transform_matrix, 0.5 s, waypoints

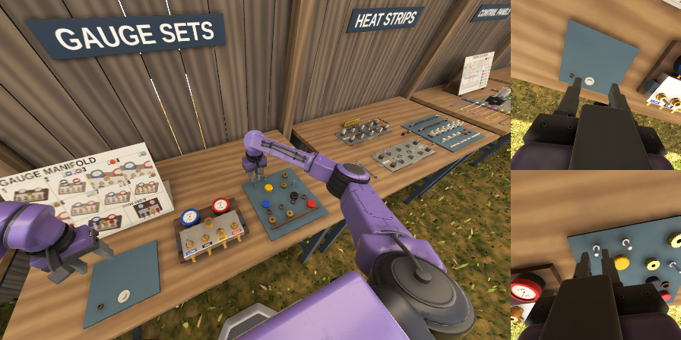R 602 -235 56, 0 0 -100, 3 -100 0, 22. L 427 305 143, 0 0 -100, 19 -98 0, 50. Base. Camera 124 -32 644, 64 -28 -72, -40 -92 0
right matrix: 1.000 0.028 -0.001 0.602 0.028 -1.000 -0.001 -0.235 -0.001 0.001 -1.000 0.056; gripper: 0.022
left matrix: 0.981 0.194 -0.002 0.427 0.194 -0.981 0.003 0.305 -0.001 -0.004 -1.000 0.143; gripper: 0.050
base: 0.000 0.000 0.000

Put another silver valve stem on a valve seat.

right matrix: 1.000 0.027 -0.001 0.602 0.027 -1.000 0.000 -0.236 -0.001 0.000 -1.000 0.033
left matrix: 0.981 0.194 -0.002 0.427 0.194 -0.981 0.004 0.306 -0.002 -0.004 -1.000 0.143
